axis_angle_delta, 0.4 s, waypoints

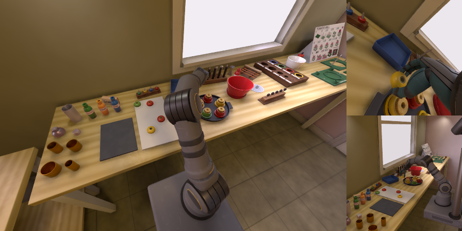R 563 -208 95, 0 1 -100, 91 -41 0, 38, tips 12 12 104, 20 64 105, 5 64 105. Base. Camera 12 130 613, 61 -24 -76, -36 -93 0

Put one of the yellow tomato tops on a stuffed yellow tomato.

position: -6.4 -12.9 -0.1; rotation: -0.02 0.01 -1.00 13.9; gripper: 2.4; thumb: 0.0 0.8 -0.1; index: 0.0 -0.4 0.0; middle: 0.0 -0.4 -0.1
base: 0.0 0.0 0.0
